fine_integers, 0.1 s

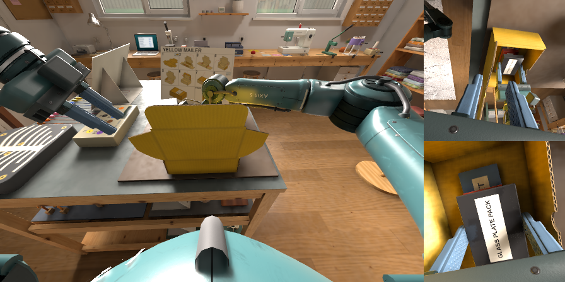R 477 32 61, -1 20 -98, 100 5 0, 72. L 357 206 246, 20 -49 -85, 98 5 21, 33. Base. Head 0 42. Camera 113 0 409, 74 0 -67, 0 -100 0
47683,3152,6069,-20611,-21609,-2148,7159,35696,20588,24578,18550,18407,-2785,3316,0,0,0,8,7317

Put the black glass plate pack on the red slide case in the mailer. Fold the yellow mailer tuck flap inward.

47706,3045,5400,-20628,-21607,-2172,6371,35605,20563,24507,18537,18385,-2772,3316,8,16,1,9,7315
